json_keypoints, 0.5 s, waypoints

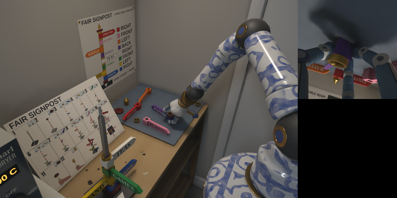R 534 -331 32, 51 -14 -85, 27 96 0, 23, tips 0 -32 148, 10 9 147, -10 8 147. Base. Camera 166 478 715, 44 -72 -54, -85 -52 1
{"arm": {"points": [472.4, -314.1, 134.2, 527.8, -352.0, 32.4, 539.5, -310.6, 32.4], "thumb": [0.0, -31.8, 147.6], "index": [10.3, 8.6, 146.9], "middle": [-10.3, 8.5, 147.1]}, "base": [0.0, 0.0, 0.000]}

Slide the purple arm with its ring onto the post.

{"arm": {"points": [469.4, -312.8, 185.2, 529.9, -343.8, 85.3, 537.6, -316.6, 85.6], "thumb": [0.0, -10.3, 139.7], "index": [11.1, -3.3, 144.2], "middle": [-10.3, -2.5, 144.3]}}
